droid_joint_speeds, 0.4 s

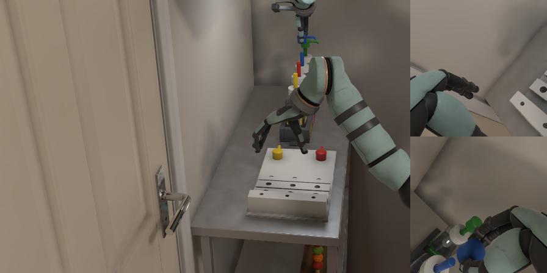R joints 99 45 -105 61 114 -108 151, 610 -322 239, 1 -5 -100, 16 -99 5, 20, tips 13 23 104, 20 56 105, 5 55 105. L joints 28 27 2 115 66 -128 65, 490 292 190, 0 1 -100, -100 -9 0, 81, tips 13 10 103, 18 -89 104, 3 -89 105. Torso joints 337. Base. Camera 121 1466 828, 38 -81 -44, -92 -39 -7

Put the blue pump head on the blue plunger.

[-0.04, -0.02, 0.00, -0.02, -0.04, 0.04, 0.00, 0.94, 0.000, 0.000, 0.000, 0.000, 0.000, 0.000, 0.000, 0.000, 0.000, 0.00, 0.00, 0.00, 0.00, 0.00, 0.00, 0.00, 0.00, 0.000, 0.000, 0.000, 0.000, 0.000, 0.000, 0.000, 0.000, 0.000, 0.000, 0.000, 0.000, 0.000]
